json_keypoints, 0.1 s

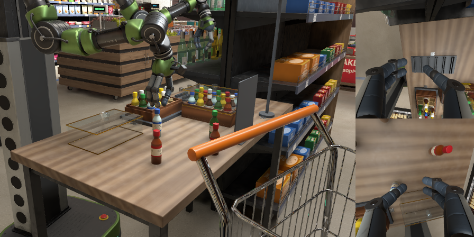R 582 -121 996, -4 -17 -99, -18 -97 17, 32, tips 0 -25 145, 12 24 147, -12 24 146. L 483 618 1101, -15 5 -99, 93 -34 -16, 32, tips 0 26 145, 12 -24 147, -12 -24 147. Base. Camera 1004 -1033 1283, -35 88 -32, 93 37 3
{"right": {"points": [586.5, -100.8, 1114.4, 586.6, -95.8, 991.8, 577.1, -145.6, 1000.6], "thumb": [0.0, -24.8, 145.3], "index": [11.5, 23.9, 146.8], "middle": [-11.5, 23.6, 146.3]}, "left": {"points": [500.8, 611.4, 1219.3, 507.1, 608.6, 1096.7, 458.5, 626.5, 1105.0], "thumb": [0.0, 25.6, 145.4], "index": [11.5, -23.8, 146.7], "middle": [-11.5, -24.0, 146.6]}, "base": [0.0, 0.0, 0.000]}

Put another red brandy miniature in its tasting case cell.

{"right": {"points": [610.9, -162.2, 1112.7, 612.4, -157.8, 990.0, 602.8, -207.8, 999.0], "thumb": [0.0, -25.4, 144.5], "index": [11.5, 23.8, 146.8], "middle": [-11.5, 24.7, 146.2]}, "left": {"points": [500.9, 611.5, 1219.2, 507.3, 608.7, 1096.6, 458.5, 626.6, 1104.9], "thumb": [0.0, 25.9, 144.9], "index": [11.5, -24.5, 146.6], "middle": [-11.5, -23.6, 146.5]}, "base": [0.0, 0.1, 0.000]}
